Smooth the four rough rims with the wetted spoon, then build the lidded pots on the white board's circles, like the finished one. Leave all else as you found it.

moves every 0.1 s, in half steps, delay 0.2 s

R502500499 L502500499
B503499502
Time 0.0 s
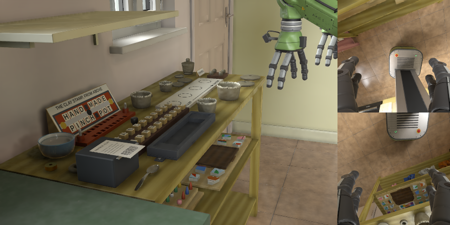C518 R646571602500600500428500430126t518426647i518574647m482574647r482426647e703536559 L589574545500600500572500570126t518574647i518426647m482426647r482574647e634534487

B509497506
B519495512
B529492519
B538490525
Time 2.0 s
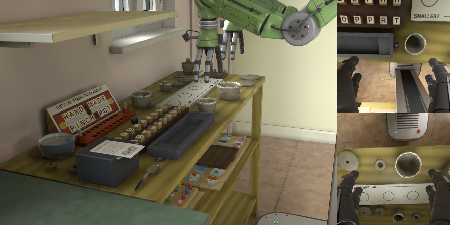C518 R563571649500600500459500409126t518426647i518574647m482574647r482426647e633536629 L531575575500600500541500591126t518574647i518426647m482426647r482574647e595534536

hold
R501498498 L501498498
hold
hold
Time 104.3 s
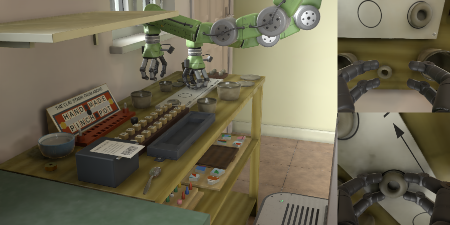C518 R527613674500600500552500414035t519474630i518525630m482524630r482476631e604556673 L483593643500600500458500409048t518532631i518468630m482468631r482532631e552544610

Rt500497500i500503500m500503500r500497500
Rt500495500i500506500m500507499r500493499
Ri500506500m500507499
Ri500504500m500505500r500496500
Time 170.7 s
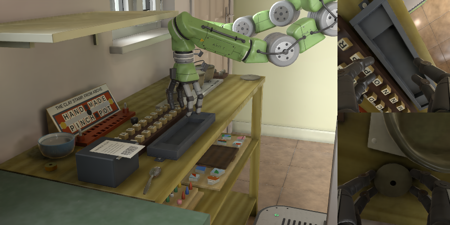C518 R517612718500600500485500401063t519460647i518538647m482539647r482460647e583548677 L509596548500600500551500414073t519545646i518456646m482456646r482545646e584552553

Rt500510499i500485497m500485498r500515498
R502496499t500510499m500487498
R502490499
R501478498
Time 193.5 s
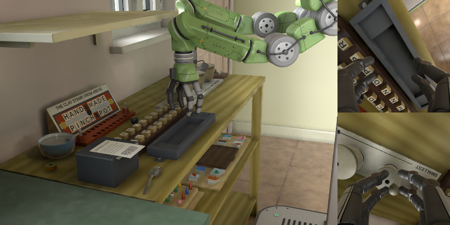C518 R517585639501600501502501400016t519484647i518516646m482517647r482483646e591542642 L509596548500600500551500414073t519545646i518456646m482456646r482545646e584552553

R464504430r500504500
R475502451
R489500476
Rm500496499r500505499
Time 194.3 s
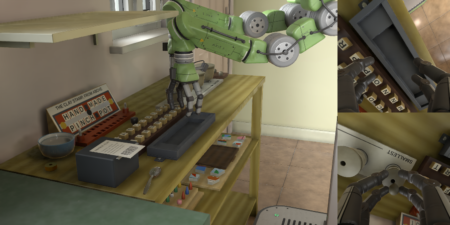C518 R506586618500600500502500400016t519484647i518516646m482517646r482483647e580540632 L509596548500600500551500414073t519545646i518456647m482456646r482545646e584552553

hold
Rr500505498
R503498503
hold
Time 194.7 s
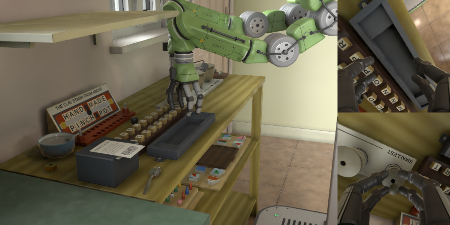C518 R506586618500600500502500400016t519484647i518516646m482517647r482484647e580540632 L509596548500600500551500414073t519545646i518456647m482456646r482545646e584552553

Rm500494499
hold
R502504501
R501514502m500494498
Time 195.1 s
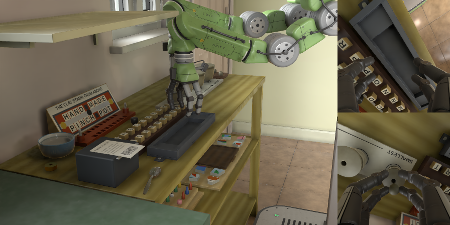C518 R506586618500600500502500400016t519484647i518516646m482517647r482484647e580540632 L509596548500600500551500414073t519545646i518456646m482456646r482545646e584552553

R499520504
R499520504
R502518501
R502514501m500494497
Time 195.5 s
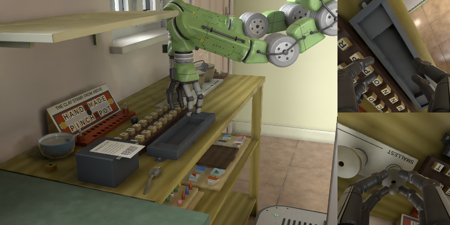C518 R505589618500600500502500400016t519484647i518516646m482516647r482483647e580542633 L509596548500600500551500414073t519545646i518456646m482456646r482545646e584552553

R504512501
R502506501r500506498
R502504501
hold
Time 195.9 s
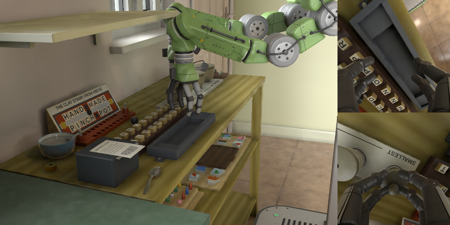C518 R505592618500600500502500400016t519484647i518516646m482516646r482483647e580543633 L509596548500600500551500414073t519545646i518456646m482456646r482545646e584552553

hold
Rt500497500i500504500m500498498r500503498
R502502501t500493500i500508500m500503499r500498498
Rm500504499r500496498
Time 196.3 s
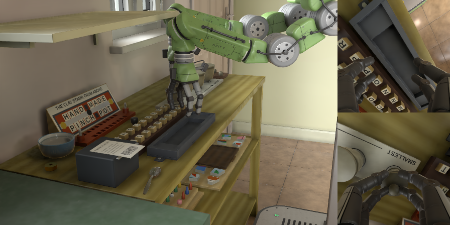C518 R505593618500600500502500400016t519484647i518516646m482516646r482483647e580544633 L509596548500600500551500414073t519545646i518456646m482456646r482545646e584552553

Rm500505500r500495499
R502496499m500504501r500495501
Rm500503501r500496502
R502494501m500502501
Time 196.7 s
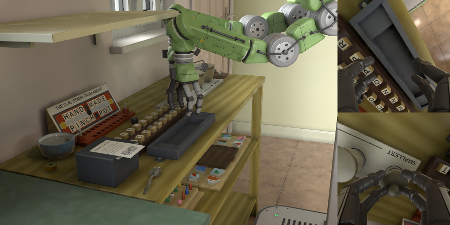C518 R505593618500600500502500400030t519477647i518523646m482521645r482480645e580544633 L509596548500600500551500414073t519545646i518456646m482456646r482545646e584552553

R502490501
R502478501
R504468501
R509464510
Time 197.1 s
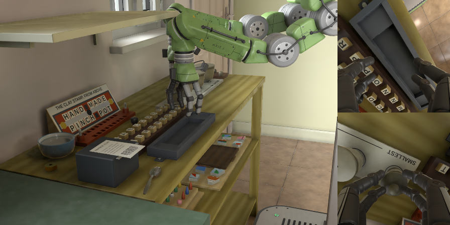C518 R505592618500600500502500400031t519477647i518524646m482523646r482476646e580543633 L509596548500600500551500414073t519545646i518456646m482456646r482545646e584552553

R516468524
R528478550
R541488573
R552496589
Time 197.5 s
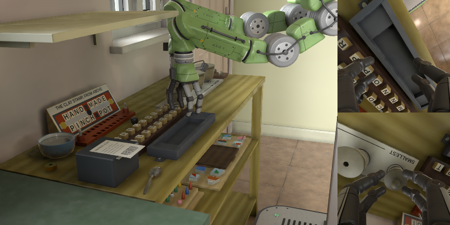C518 R507585621500600500502500400031t519477647i518524646m482523646r482476646e582541635 L509596548500600500551500414073t519545646i518456646m482456646r482545646e584552553

R555496596e552504540 Le498502501
R555498598
R555498598
R556502600
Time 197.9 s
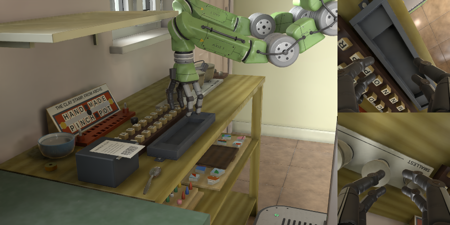C518 R517584640499600500502500400031t519477647i518524646m482523646r482476646e593543643 L509595548500600500551500414073t519545646i518456646m482456646r482545646e584552553

R555498598
R555498598
R556498600
R556500600
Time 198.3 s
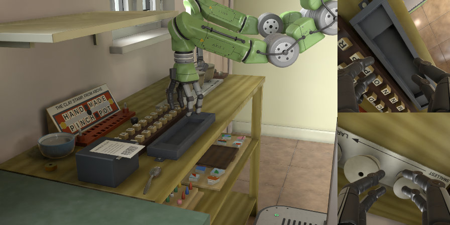C518 R528584660500600500502500400031t519477647i518524646m482523646r482476646e603544649 L509596548500600500551500414073t519545646i518456647m482456646r482545646e584552553

R557500598
R557498598
R555498598
R555498598
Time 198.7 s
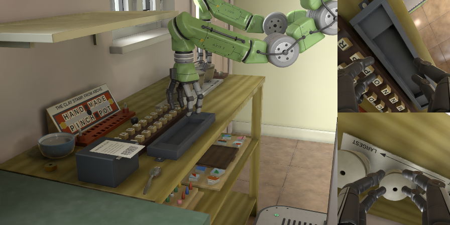C518 R540584680500600500502500400031t519477647i518524646m482523646r482476646e609543654 L509596548500600500551500414073t519545646i518456646m482456646r482545646e584552553

R555500596
R555502596
R555508596
R553520592
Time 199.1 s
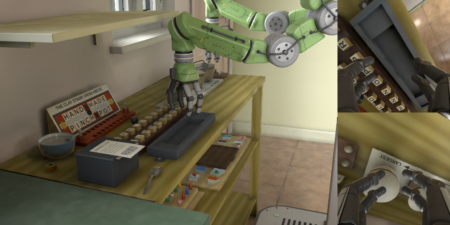C518 R551584700500600500502500400031t519477647i518524646m482523646r482476646e613542660 L509596548500600500551500414073t519545646i518456646m482456646r482545646e584552553

R550534589
R546550580
R541560571
R531554553
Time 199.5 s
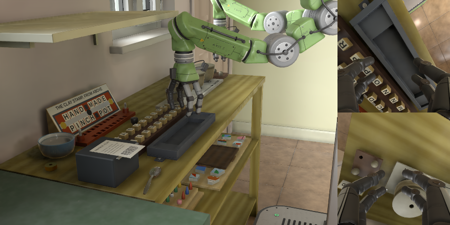C518 R561589720500600499502499400031t519477647i518524646m482523646r482476646e614545667 L509596548500600500551500414073t519545646i518456646m482456646r482545646e584552553

R521538535
R511520515
hold
hold
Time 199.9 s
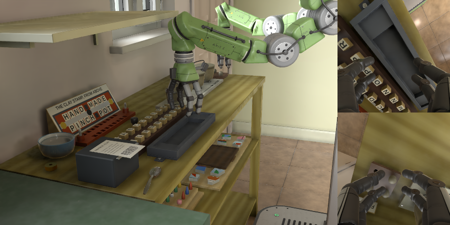C518 R567599729500600499502499400031t519477647i518524646m482523646r482476646e614548670 L509596548500600500551500414073t519545646i518456646m482456646r482545646e584552553

hold
hold
hold
R499498498
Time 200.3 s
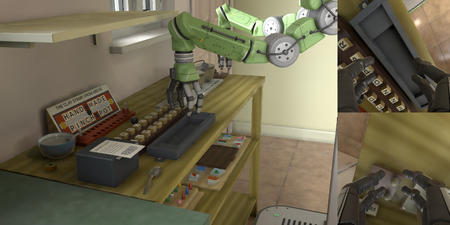C518 R567599730500600500502500400031t519477647i518524646m482523646r482476646e614548670 L509596548500600500551500414073t519545646i518456646m482456646r482545646e584552553

hold
hold
hold
R503514497
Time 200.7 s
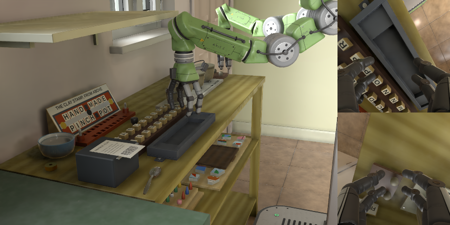C518 R567599730500600500502500400031t519477647i518524646m482523646r482476646e614548670 L509596548500600500551500414073t519545646i518456646m482456646r482545646e584552553

R503528497
R503534497
R502528499
R502520499
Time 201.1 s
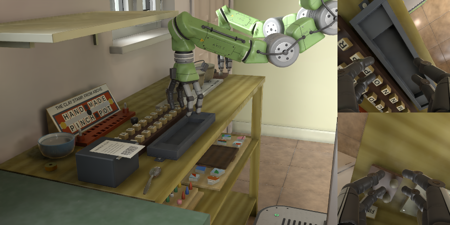C518 R567603730500600500502500400031t519477647i518524646m482523646r482476646e615551670 L509596548500600500551500414073t519545646i518456646m482456646r482545646e584552553

R502510499
hold
hold
R501500498t500503500i500498500m500498500r500503500
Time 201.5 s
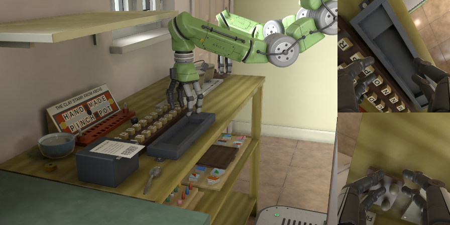C518 R567607730500600500502500400031t519477647i518524646m482523646r482476646e615552670 L509596548500600500551500414073t519545646i518456646m482456646r482545646e584552553

R501502498t500505500i500495500m500495500r500505500
Rt500505500
Rt500504500i500495500m500495500r500505500
R502494499t500501500i500498500m500498500r500502500
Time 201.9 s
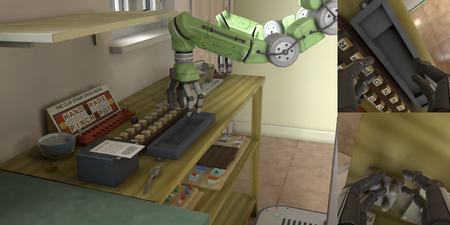C518 R567607729500600500502500400025t519480647i518521646m482520646r482479646e615552669 L509596548500600500551500414073t519545646i518456646m482456646r482545646e584552553

R502490499t500505498i500493498m500493498r500507498
R502482499t500501500i500499500m500499500r500501500
R501474498t500504499i500495498m500494498r500506498
R494456487t500506498i500492497m500489496r500511496
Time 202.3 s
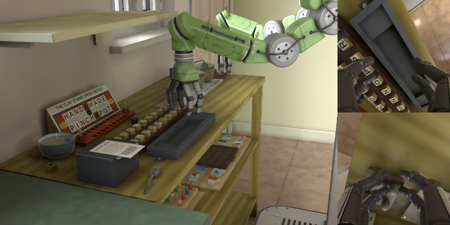C518 R567606730500600500502500400015t519485646i518516646m482517646r482483646e615551669 L509596548500600500551500414073t519545646i518456646m482456646r482545646e584552553

R486442475t500499501i500501501m500499500r500501500
R476428455
R466424437
R458426425m500499500r500502500
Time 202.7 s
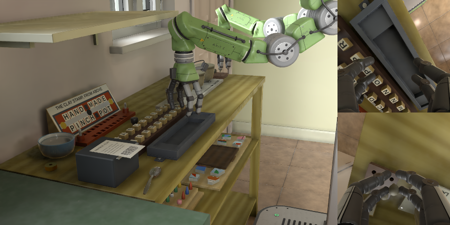C518 R565597726500600501502501400010t519487646i518512645m482517646r482483646e614547668 L509596548500600500551500414073t519545646i518456646m482456646r482545646e584552553

R454436418
R450454411
R448472405m500498500
R445486402r500503500
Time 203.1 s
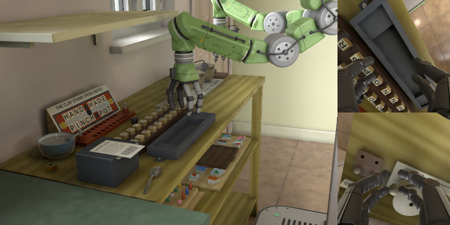C518 R556583711500600501502501400016t519484647i518516646m482517647r482483647e612542662 L509596548500600500551500414073t519545646i518456646m482456646r482545646e584552553

R445496402
R444502400m500497499r500503499
R445504402
R445506402
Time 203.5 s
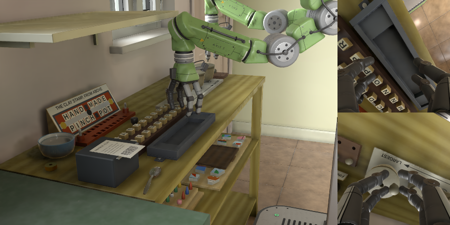C518 R544580691500600501502501400016t519484647i518516646m482518647r482483648e609542656 L509596548500600500551500414073t519545646i518456646m482456646r482545646e584552553

R445508404
R445508404m500496499
R445508402
R447508403
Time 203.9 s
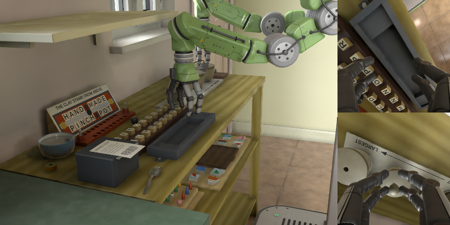C518 R532582670501600501502501400016t519484647i518516646m482517647r482483647e602544651 L509596548500600500551500414073t519545646i518456646m482456646r482545646e584552553

R449506409m500496498r500503498
R459504427
R472504450r500504498
R488502474r500504499
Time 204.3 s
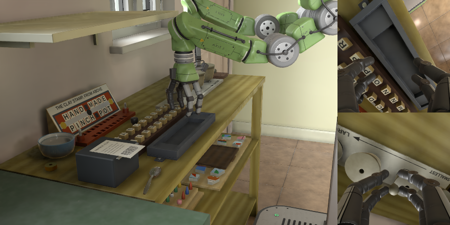C518 R521584650501600501502501400016t519484647i518516646m482517647r482483647e593545645 L509596548500600500551500414073t519545646i518456646m482456646r482545646e584552553

hold
R502498501
Rr500505499
hold
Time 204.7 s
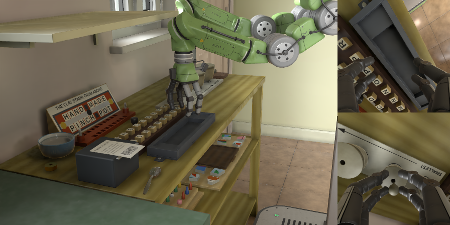C518 R518584645500600501502500400016t519484647i518516646m482516646r482483646e592545644 L509596548500600500551500414073t519545646i518456646m482456646r482545646e584552553

hold
Rm500496499
R503498503
hold
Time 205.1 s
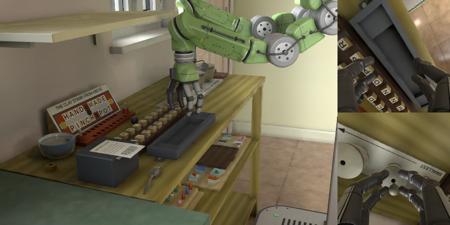C518 R518584646500600500502500400016t519484647i518516646m482517646r482483647e592545644 L509596548500600500551500414073t519545646i518456646m482456646r482545646e584552553

Rr500505499
Rm500495499
hold
R502504501
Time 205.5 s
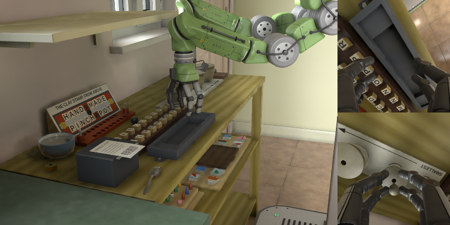C518 R518584646500600500502500400016t519484647i518516646m482517647r482484647e592545644 L509596548500600500551500414073t519545646i518456646m482456646r482545646e584552553

R502514501
R502520501r500505498
R502522499e502508501
R502518499e502506501
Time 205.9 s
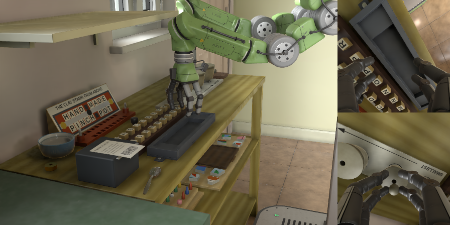C518 R518586646500600500502500400016t519484647i518516646m482517647r482483647e592546644 L509596548500600500551500414073t519545646i518456646m482456646r482545646e584552553

R502516499m500494498e504506501
R502512501e502506501
R502508501
hold
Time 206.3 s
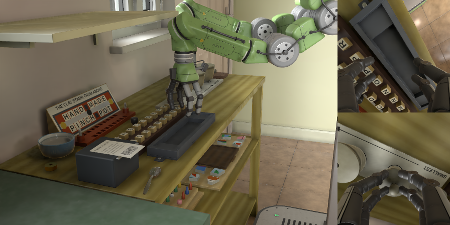C518 R518590646500600500502500400016t519484647i518516646m482517647r482484647e593548644 L509596548500600500551500414073t519545646i518456646m482456646r482545646e584552553

R502500499
hold
hold
hold
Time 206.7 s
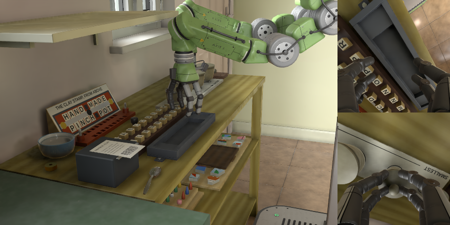C518 R518591646500600500502500400016t519484647i518516646m482517647r482483647e593548644 L509596548500600500551500414073t519545646i518456646m482456646r482545646e584552553

R502502501t500494500i500506500m500500499r500500499
Rt500492500i500508500m500503499r500496499
Rm500504499r500495499
Rm500505499r500495499
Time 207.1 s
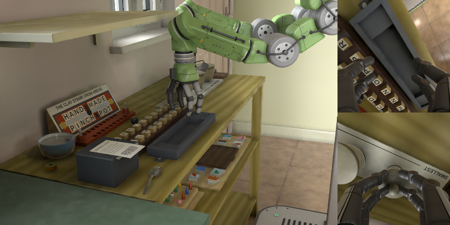C518 R518591646500600500502500400018t519483647i518517647m482517646r482483646e593549644 L509596548500600500551500414073t519545646i518456646m482456646r482545646e584552553

Rm500504501r500496501
R502496499m500503501
R502494499m500502501
R502490501
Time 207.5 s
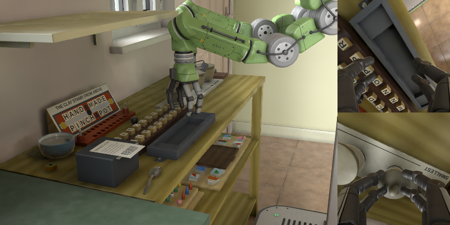C518 R518591646500600500502500400031t519476647i518524647m482522646r482477646e593549644 L509596548500600500551500414073t519545646i518456646m482456646r482545646e584552553

R502478501
R505468503
R507464510501502502500
R513470523500506500500
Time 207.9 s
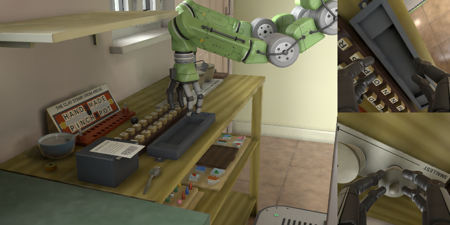C518 R518588646500600500502500400031t519476647i518524647m482523646r482476647e592546644 L509596548500600500551500414073t519545646i518456646m482456646r482545646e584552553

R523480549500514500500
R534490575500522500500
R541498592500526500500
R543498600500528500500
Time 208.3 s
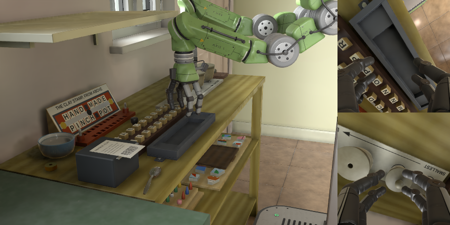C518 R521583653500600500495500400031t519476647i518524647m482523646r482477647e596545648 L509596548500600500551500414073t519545646i518456646m482456646r482545646e584552553

R546500601499530498500
R546500601499530498500
R546500601500530500500
R546500601502530499500
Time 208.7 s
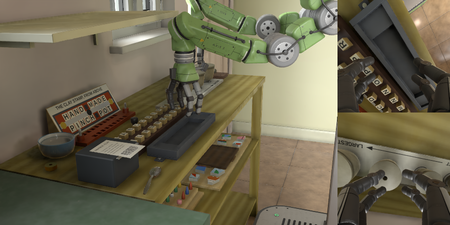C518 R530583674500600500474499403031t519476647i518524647m482523646r482477647e601545655 L509596548500600500551500414073t519545646i518456646m482456646r482545646e584552553

R544500602502530499500
R544500602502530499500
R546500601502530499500
R545500599502530499500
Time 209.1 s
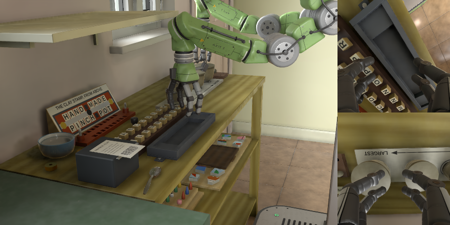C518 R539583695500600499454499411031t519476647i518524647m482523646r482477647e604546662 L509596548500600500551500414073t519545646i518456646m482456646r482545646e584552553

R543500598500530500500
R541504594500528500500
R536512577502522499500
R528524556502516499500
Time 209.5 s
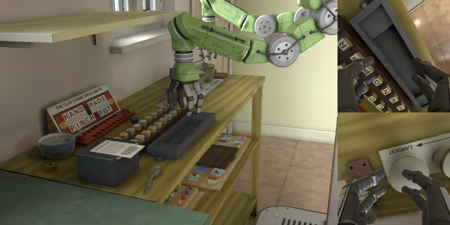C518 R548584716500600499436499423031t519476647i518524647m482523646r482477647e604546671 L509596548500600500551500414073t519545646i518456646m482456646r482545646e584552553

R519546542502514499500
R517566536502512499500
R513564528502508501500
R510548520502506501500
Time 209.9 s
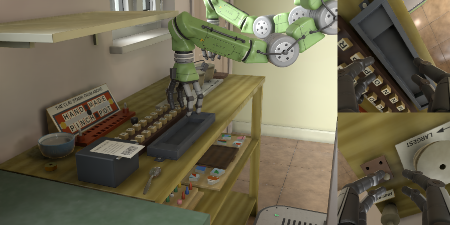C518 R553591728500600499427500432031t519476647i518524647m482523646r482477647e605551676 L509596548500600500551500414073t519545646i518456646m482456646r482545646e584552553

R505524509
hold
R501498498
hold
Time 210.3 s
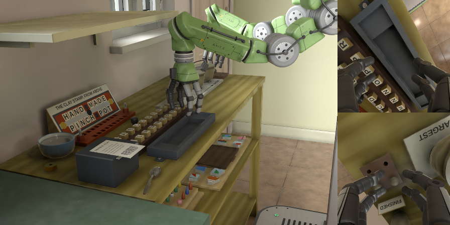C518 R554600731500600500425500434031t519476647i518524647m482523646r482477647e606554676 L509596548500600500551500414073t519545646i518456646m482456646r482545646e584552553

hold
hold
hold
R501498498
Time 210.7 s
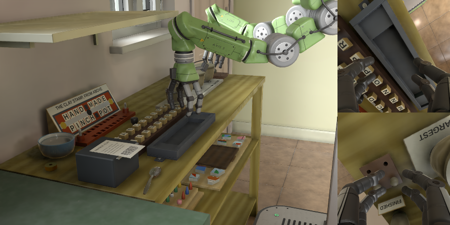C518 R554600731500600500425500434031t519476647i518524647m482523646r482477647e606554676 L509596548500600500551500414073t519545646i518456646m482456646r482545646e584552553

hold
hold
hold
R501512498
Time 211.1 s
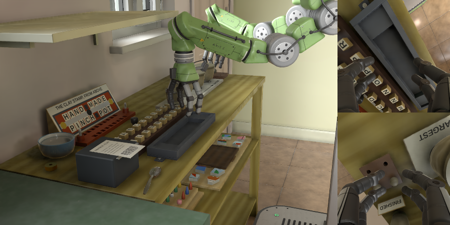C518 R554600731500600500425500434031t519476647i518524647m482523646r482477647e606554676 L509596548500600500551500414073t519545646i518456646m482456646r482545646e584552553

R501526498
R503532497
R501528498
R501520498
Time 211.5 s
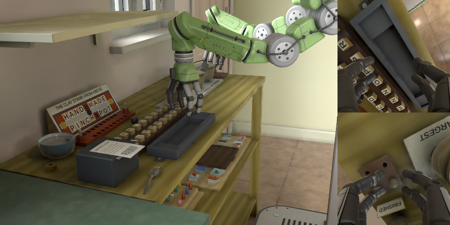C518 R554602731500600500425500434031t519476647i518524647m482523646r482477647e606556676 L509596548500600500551500414073t519545646i518456646m482456646r482545646e584552553

R502512499
hold
hold
hold
